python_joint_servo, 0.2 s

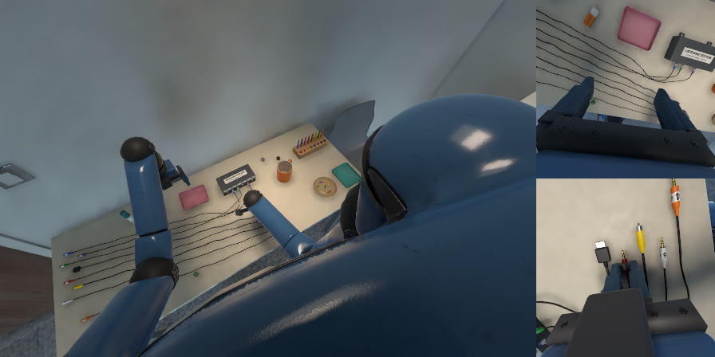R joints -4 -3 83 -11 -84 112, 389 -236 17, -6 -20 -98, -96 28 0, 17. L joints -20 31 85 1 -114 -159, 579 31 287, 4 -4 -100, 0 -100 4, 94. Torso joints 788. Base. Camera 87 -39 940, 44 -30 -85, -57 -82 0
right.servo_j([-0.077, -0.056, 1.449, -0.200, -1.471, 1.961])
right.gripper.move(0.017)
left.servo_j([-0.344, 0.544, 1.491, 0.025, -1.984, -2.782])
left.gripper.move(0.094)
torso.move(0.788)
base.move(0.000, 0.000, 0.000)

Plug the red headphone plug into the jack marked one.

right.servo_j([-0.078, -0.054, 1.433, -0.199, -1.455, 1.965])
left.servo_j([-0.344, 0.545, 1.490, 0.025, -1.984, -2.782])
